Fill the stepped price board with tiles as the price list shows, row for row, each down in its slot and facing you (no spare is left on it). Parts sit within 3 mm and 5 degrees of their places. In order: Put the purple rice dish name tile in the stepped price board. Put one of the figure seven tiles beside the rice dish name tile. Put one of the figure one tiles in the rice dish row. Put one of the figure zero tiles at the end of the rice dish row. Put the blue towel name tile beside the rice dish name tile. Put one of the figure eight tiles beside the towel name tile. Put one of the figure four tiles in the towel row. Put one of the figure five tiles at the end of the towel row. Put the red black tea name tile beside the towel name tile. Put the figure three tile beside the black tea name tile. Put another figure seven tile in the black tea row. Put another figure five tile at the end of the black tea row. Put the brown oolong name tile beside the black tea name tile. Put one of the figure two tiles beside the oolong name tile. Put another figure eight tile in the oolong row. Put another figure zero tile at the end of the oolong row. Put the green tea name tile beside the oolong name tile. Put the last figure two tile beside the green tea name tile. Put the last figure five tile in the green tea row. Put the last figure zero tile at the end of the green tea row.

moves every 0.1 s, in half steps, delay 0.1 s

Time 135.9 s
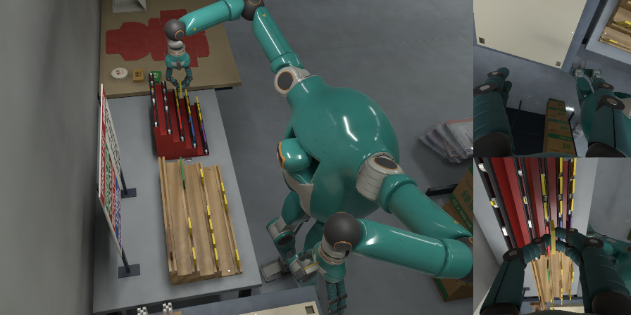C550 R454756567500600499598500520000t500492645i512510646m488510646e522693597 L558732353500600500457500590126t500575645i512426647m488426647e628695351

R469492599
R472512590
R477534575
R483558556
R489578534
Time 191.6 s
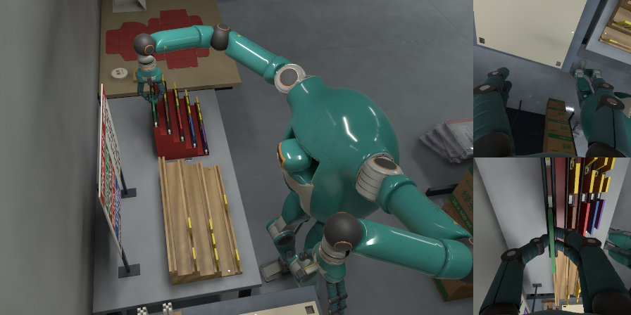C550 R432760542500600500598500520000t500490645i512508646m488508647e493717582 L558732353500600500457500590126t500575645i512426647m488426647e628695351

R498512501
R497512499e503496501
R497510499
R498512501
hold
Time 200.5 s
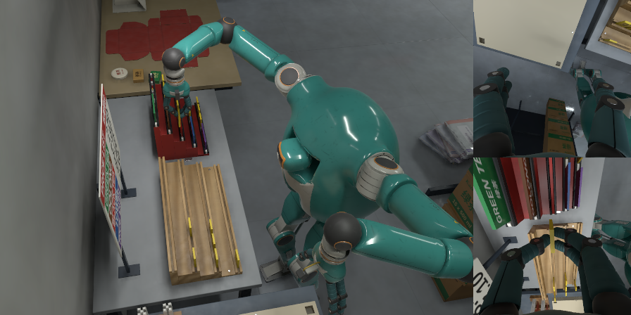C550 R456759526500600500598500519001t500491645i512508646m488508646e499712587 L558732353501600500457500590126t500575645i512426647m488426647e628695351

R438458579
R437460582
R438468584500500500500
R439480581
R445500570
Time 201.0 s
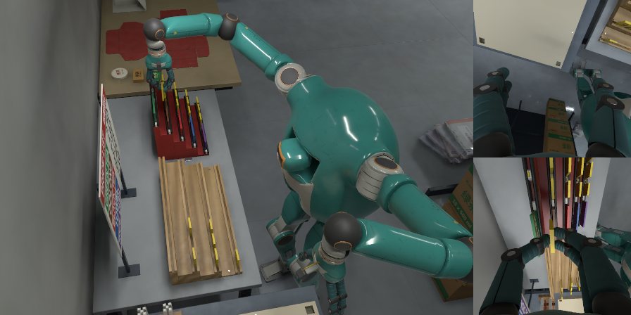C550 R439748549500600499598500519001t500491645i512508646m488508646e500709587 L558732353500600500457500590126t500575645i512426647m488426647e628695351

R455520556
R468538540
R481550524
R492542512
R497524503
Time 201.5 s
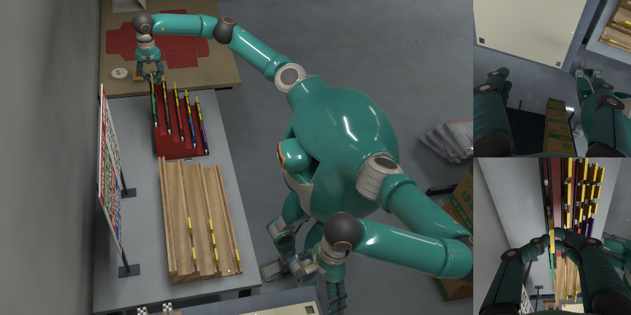C550 R428754563500600500598500519001t500491645i512508646m488508646e497713586 L558732353501600500457500590126t500575645i512426647m488426647e628695351

R497510499
R500504500
R500502500
hold
hold
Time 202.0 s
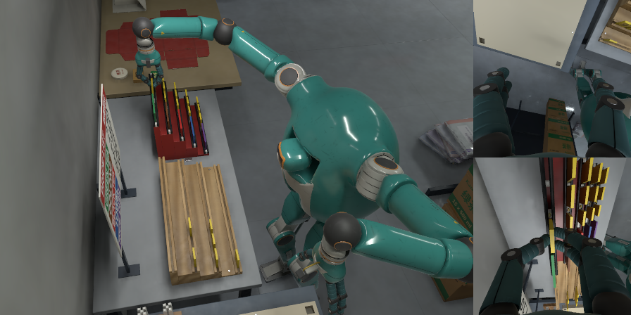C550 R428758563500600500598500519001t500491645i512508646m488508646e498713586 L558732353501600500457500590126t500575645i512426647m488426647e628695351

R500502500
R500508500500498500500
R500510500500496500500
R498510501
R498510501
R500512500
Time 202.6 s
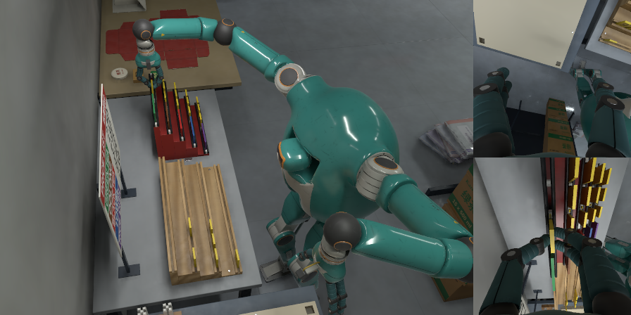C550 R428760563500600500598500521001t500491645i512508646m488508646e498714586 L558732353501600500457500590126t500575645i512426647m488426647e628695351

R499512498
R499512498
R497512499
R498510501
R498508501
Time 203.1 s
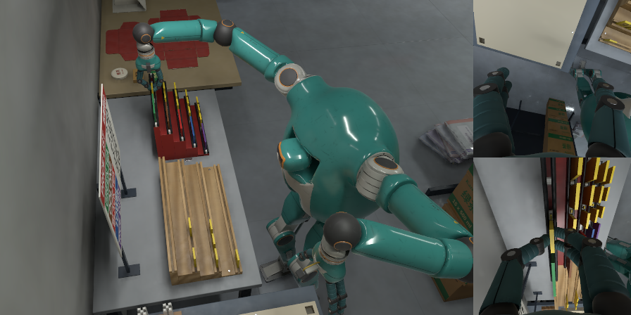C550 R427763563500600500598500521001t500491645i512509646m488508646e498715586 L558732353501600500457500590126t500575645i512426647m488426647e628695351

R500504500
hold
hold
R498500501
hold
R500502500
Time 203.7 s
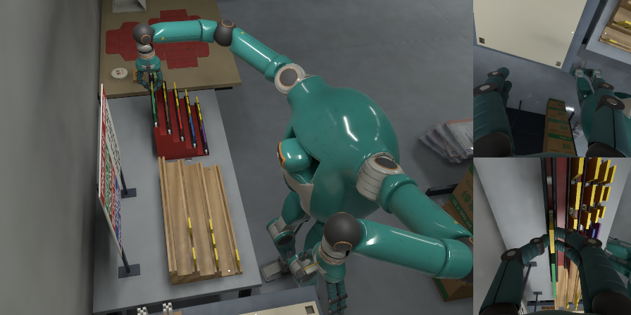C550 R427763563500600500598500521001t500491645i512508646m488508646e498715586 L558732353501600500457500590126t500575645i512426647m488426647e628695351

hold
hold
hold
R500500500
hold
hold
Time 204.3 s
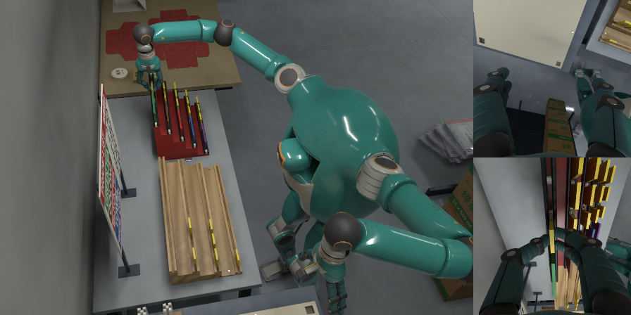C550 R427763563500600500598500521001t500491645i512508646m488508646e498715586 L558732353501600500457500590126t500575645i512426647m488426647e628695351

hold
Rt500509496i500493497m500492496
Rt500502499i500499499m500498499
Rt500499500i500501500m500501500
Rt500498500i500502500m500502500
Rt500497500i500503500m500503500
Rt500494500i500507500m500507500
Rt500493500
Rt500495500m500505500
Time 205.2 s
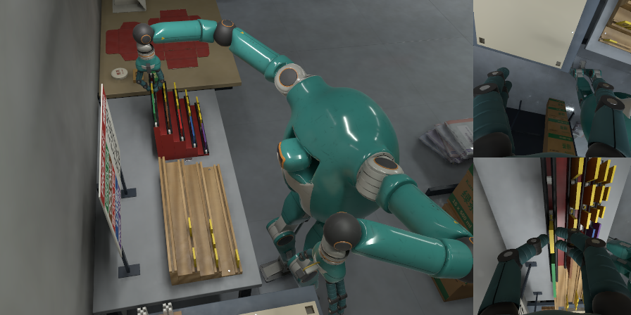C550 R427763563500600500598500521012t500485645i512514646m488514647e498715586 L558732353501600500457500590126t500575645i512426647m488426647e628695351

hold
hold
hold
hold
R500486500
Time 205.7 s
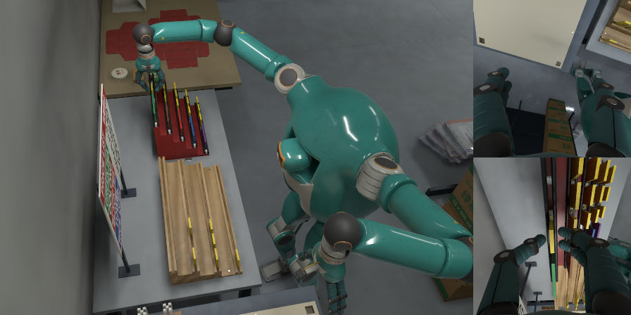C550 R427763563500600500598500521019t500481645i512517647m488517647e498715586 L558732353501600500457500590126t500575645i512426647m488426647e628695351

R500470500
R502448495
R505436485
R511442468
R517460450
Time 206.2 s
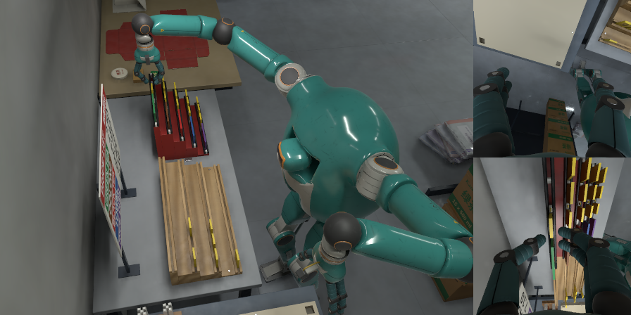C550 R429750559500600500598500521019t500481645i512517647m488517647e496712584 L558732353500600500457500590126t500575645i512426647m488426647e628695351

R524482429
R528500412
R532518404
R533528402
R534534404
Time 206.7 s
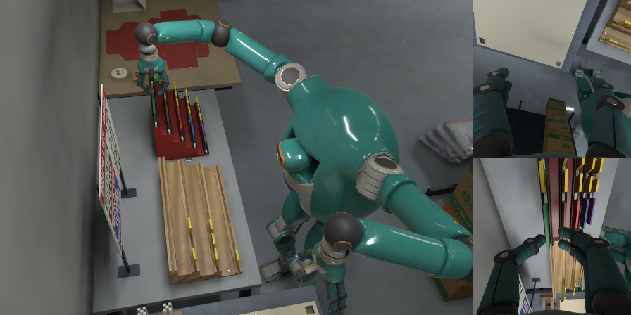C550 R435750539500600500598500521019t500481645i512517647m488517647e494713582 L558732353501600500457500590126t500575645i512426647m488426647e628695351

R532534404
R532534404500502500500
R533534402e474508461
R531534402e473504457
R531534402
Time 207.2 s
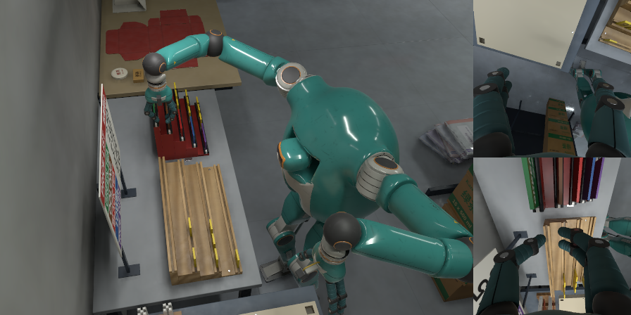C550 R445759512500600500598500520019t500481645i512517647m488517647e487718573 L558732353500600500457500590126t500575645i512426647m488426647e628695351

R534538404
R532530404
R534532404
R532534404
R532534404
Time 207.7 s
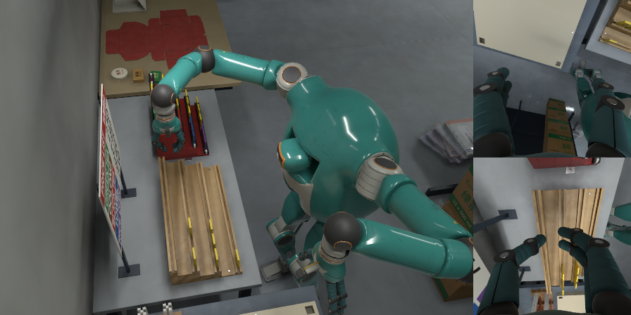C550 R455769483500600500598500520019t500481645i512517647m488517647e478725553 L558732353501600500457500590126t500575645i512426647m488426647e628695351

R533536402
R533534402
R534534404
R534534404
R534536404
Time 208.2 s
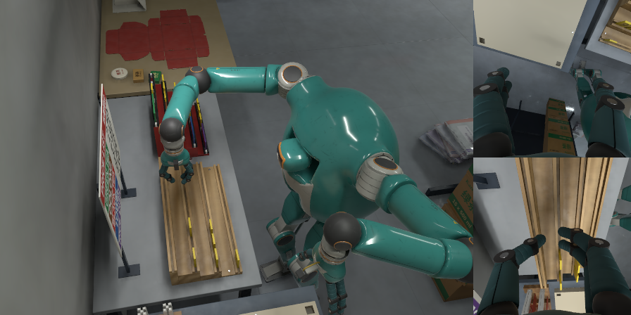C550 R464779457501600500598499520019t500481645i512517647m488517647e475731530 L558732353501600500457500590126t500575645i512426647m488426647e628695351

R533534402
R534534404
R529530418
R523524436
R515520460
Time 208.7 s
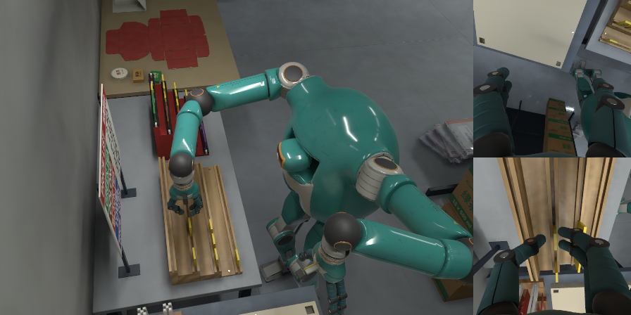C550 R472787434500600500598500521019t500481645i512517647m488517647e478735508 L558732353501600500457500590126t500575645i512426647m488426647e628695351

R508514482
R502508495
R500504500500502500500
hold
hold
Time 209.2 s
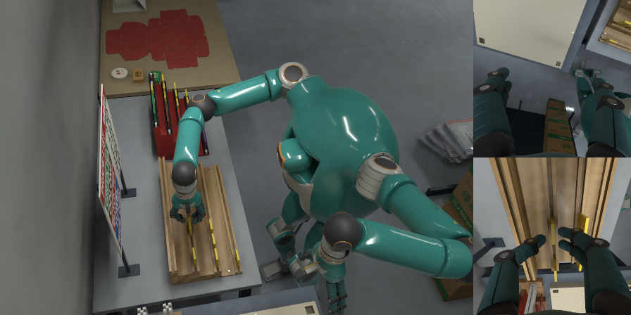C550 R473789431500600500598500520019t500481645i512517647m488517647e479736506 L558732353501600500457500590126t500575645i512426647m488426647e628695351

R502516499
R502530499t500503500i500496500m500496500
R502532499t500504500i500495500m500495500
R502524499i500495500m500495500
R499514498t500504500i500495500m500495500
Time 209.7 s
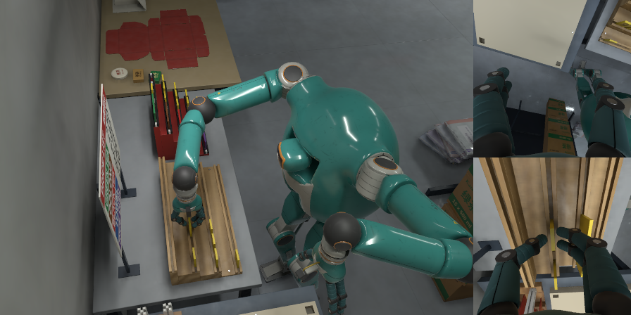C550 R473795431500600500598500520013t500484645i512514647m488514647e480738506 L558732353501600500457500590126t500575645i512426647m488426647e628695351

Rt500504501i500495500m500495500
R500500500t500504501i500495500m500495500
Rt500504500i500495500m500495500
Rt500501500i500497500m500497500
Rt500507497i500495498m500495498
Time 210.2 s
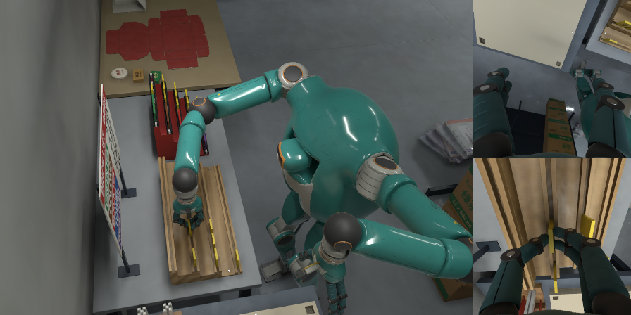C550 R473796431500600500598500520003t500488646i512508647m488509647e480739506 L558732353500600500457500590126t500575645i512426647m488426647e628695351

R500498500t500514493i500491495m500491495
R500484500t500518490i500488493m500487493
R499466503t500517491i500488494m500488494
R495454515i500487494m500487494
R489452532
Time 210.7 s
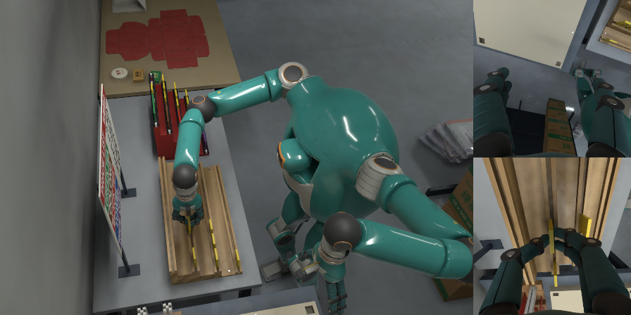C550 R473791432500600500598500520000t500490645i512508646m488508646e479737506 L558732353501600500457500590126t500575645i512426647m488426647e628695351

R478456560
R472460584
R466462596
R467464598
R467466598
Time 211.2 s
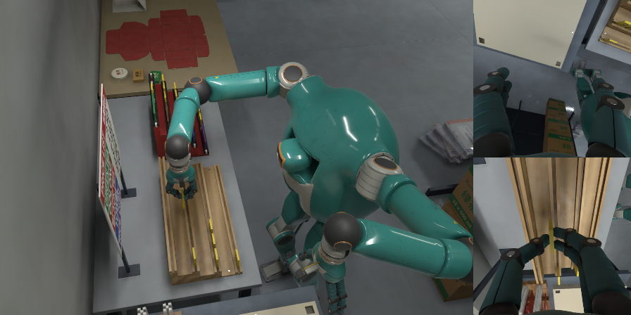C550 R465779454500600500598500520000t500490645i512508646m488508646e475731528 L558732354500600500457500590126t500575645i512426647m488426647e628695351

R468466600
R467466598
R467464598
R468466600
R467466598
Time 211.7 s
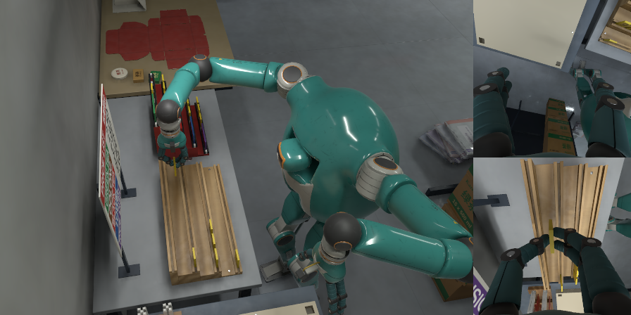C550 R456769481500600500598500520000t500490645i512508646m488508646e477725552 L558732353500600500457500590126t500575645i512426647m488426647e628695351

R467466598500500500500
R468464600
R467464598
R469466598
R467466598
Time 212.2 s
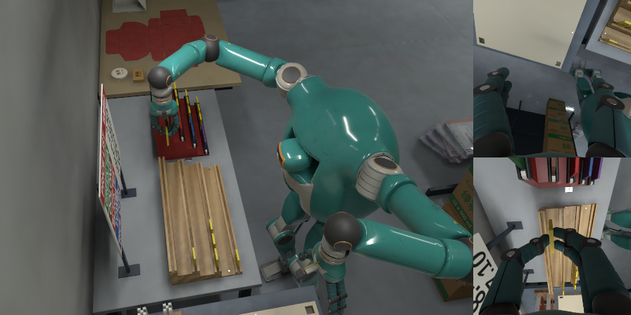C550 R447760508500600500598500519000t500490645i512508646m488508646e486718571 L558732353500600500457500590126t500575645i512426647m488426647e628695351

R469466598
R467464598
R468464600
R469466598
R469466598500500500500
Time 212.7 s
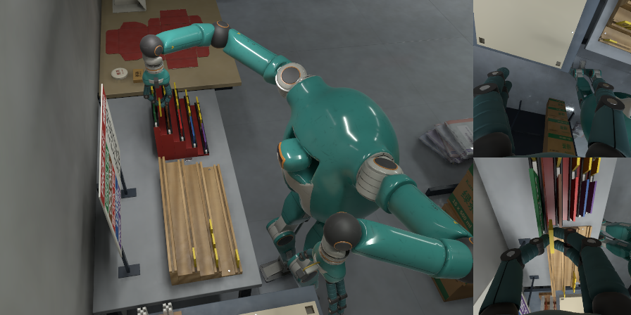C550 R439750535500600500598500519000t500490645i512508646m488508646e494712581 L558732353500600500457500590126t500575645i512426647m488426647e628695351

R467466598
R467466598
R468468596500500500500
R468474596
R470488591
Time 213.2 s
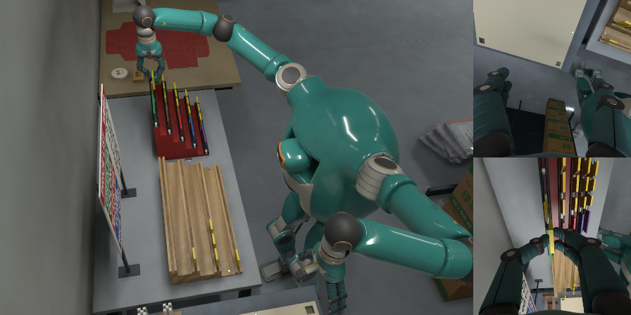C550 R430742559500600499598500519000t500490645i512508646m488508646e497709584 L558732353500600500457500590126t500575645i512426647m488426647e628695351

R473506581
R479528564
R485546544
R490560525
R495562510
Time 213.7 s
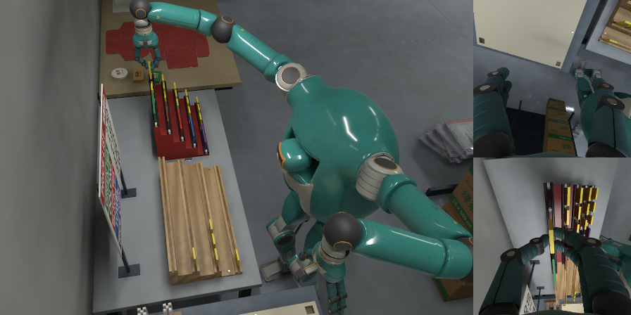C550 R424750577500600500598500519000t500490645i512508646m488508646e496711584 L558732353501600500457500590126t500575645i512426647m488426647e628695351

R499546503
R500526500
R499510498
R501504497t500515493
hold
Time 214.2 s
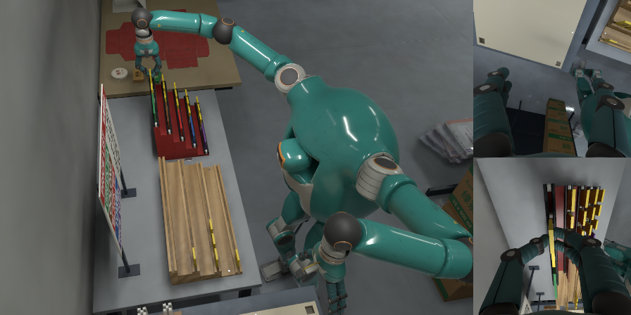C550 R424757577500600500598500519000t500490645i512508646m488508646e498713586 L558732353500600500457500590126t500575645i512426647m488426647e628695351

R500502500
hold
hold
hold
R500504500
R501508502
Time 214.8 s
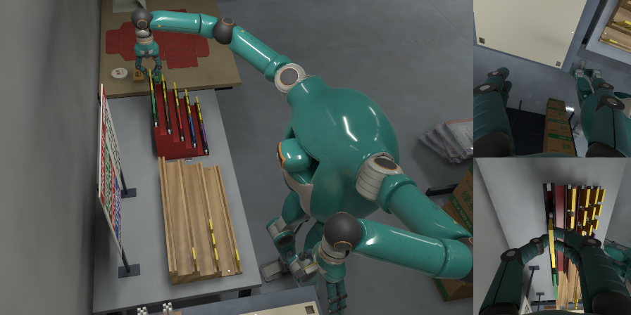C550 R424758577500600500598500519000t500490645i512508646m488508646e498713586 L558732353501600500457500590126t500575645i512426647m488426647e628695351

R501510502
R501510502
R500512500
R500512500
R499512498
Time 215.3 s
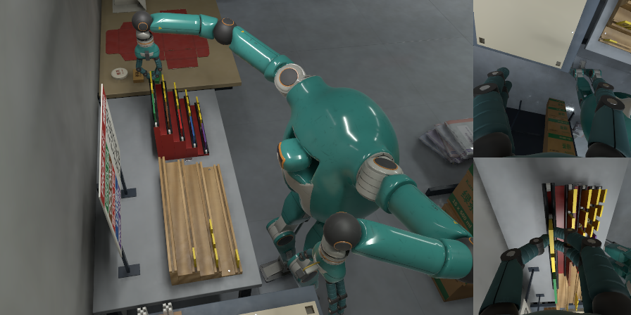C550 R425761577500600500598500519000t500490645i512508646m488508646e498714586 L558732353501600500457500590126t500575645i512426647m488426647e628695351

R500512500
R500512500
R498510501
hold
R500502500
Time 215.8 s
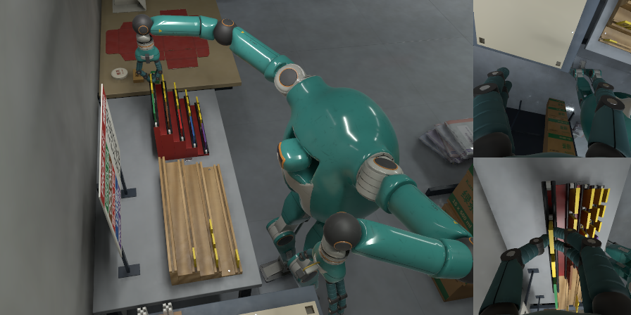C550 R424763577500600500598500519000t500490645i512508646m488508646e498714587 L558732353500600500457500590126t500575645i512426647m488426647e628695351

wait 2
Rt500512495i500489496m500489495
Rt500505498i500496498m500496498
Rt500499500i500501500m500501500
Rt500498500i500502500m500502500
Rt500497500i500503500m500503500
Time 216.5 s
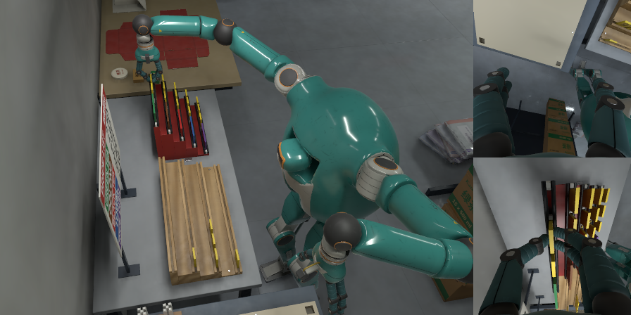C550 R425763577500600500598500519003t500489645i512509646m488509647e498714587 L558732353501600500457500590126t500575645i512426647m488426647e628695351

Rt500496500i500504500m500504500
Rt500494500i500507500m500507500
hold
hold
Ri500502500m500502500
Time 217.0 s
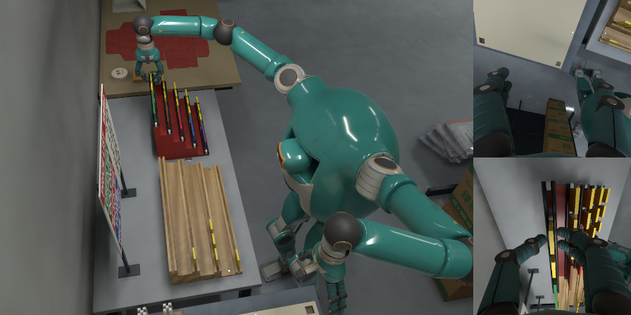C550 R424764577500600500598500519017t500482645i512516646m488516646e498714587 L558732353501600500457500590126t500575645i512426647m488426647e628695351

hold
Ri500501500
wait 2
R499484498
R501464497500498500500
R503442492
R509432484
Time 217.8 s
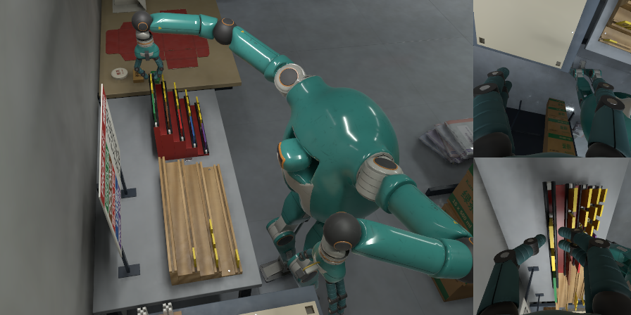C550 R425756577500600500598500520019t500481645i512517646m488517646e498712586 L558732353501600500457500590126t500575645i512426647m488426647e628695351

R516440464
R522460446
R532484426
R539502410
R543518404
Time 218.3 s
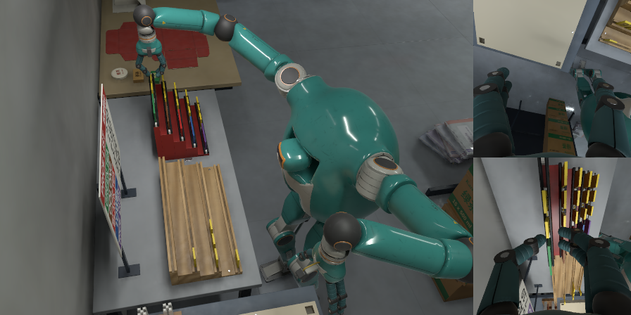C550 R431747563500600500598500520019t500481645i512517646m488517646e499710586 L558732353501600500457500590126t500575645i512426647m488426647e628695351

R544528402
R542534403500500500500e493504494
R542536403
R542532403
R543536400
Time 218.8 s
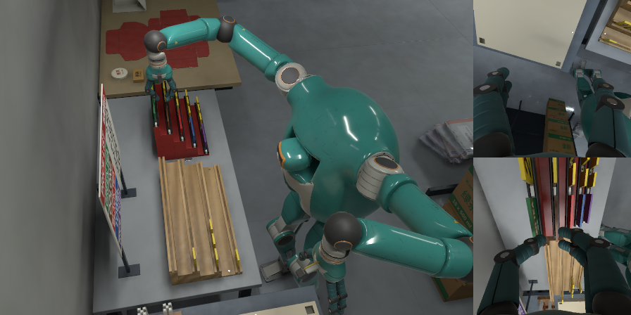C550 R443755536499600501598500520019t500481645i512517646m488517646e498711586 L558732353500600500457500590126t500575645i512426647m488426647e629695351

R541534401
R540532403
R542532403
R542534403
R542534403500500500500
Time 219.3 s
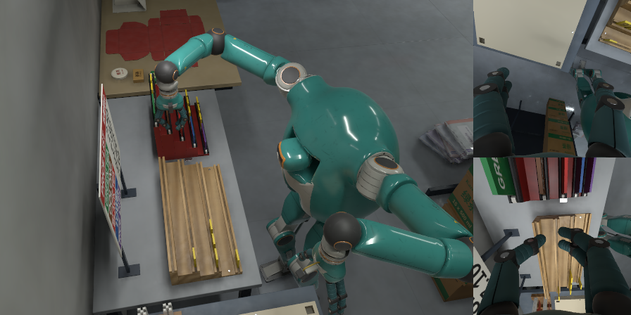C550 R454764509500600500598500520019t500481645i512517646m488517646e489718576 L558732353501600500457500590126t500575645i512426647m488426647e628695351

R542532403
R542534403
R542534403
R543534400
R543534400
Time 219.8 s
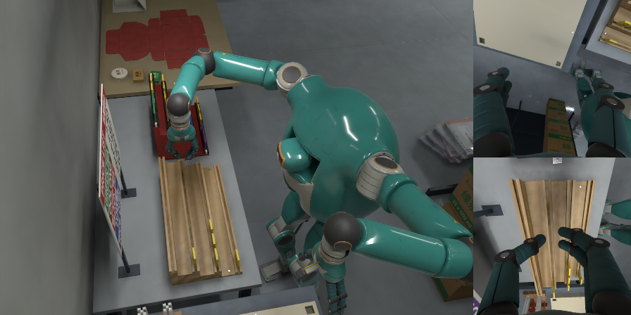C550 R467774480500600500598500520019t500481645i512517646m488517646e478728553 L558732353501600500457500590126t500575645i512426647m488426647e628695351

R542534403
R542532403
R542532403
R546534401
R544534402
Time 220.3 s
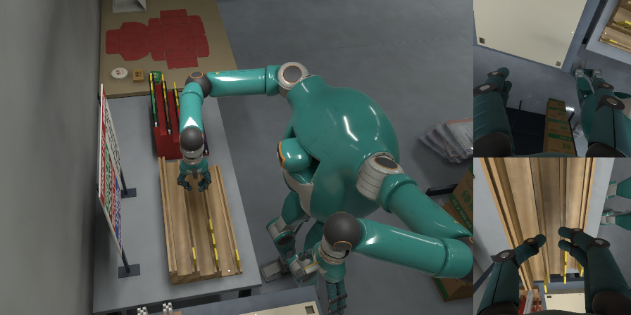C550 R479783453501600500598499521019t500481645i512517646m488517646e476735527 L558732353501600500457500590126t500575645i512426647m488426647e628695351

R542534403
R544532402
R543532404
R538530415
R532526432
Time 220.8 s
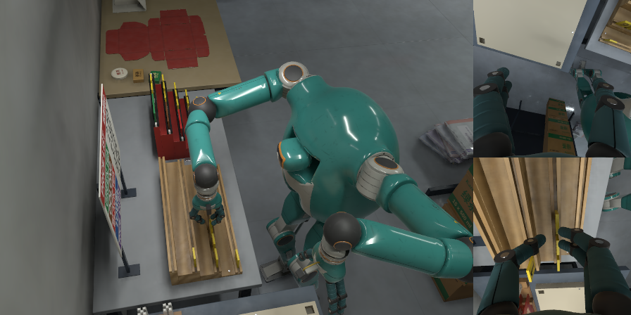C550 R490792427500600500598499521019t500481645i512517646m488517646e482739502 L558732353501600500457500590126t500575645i512426647m488426647e628695351

R520518458
R510514481
R502510495
hold
hold
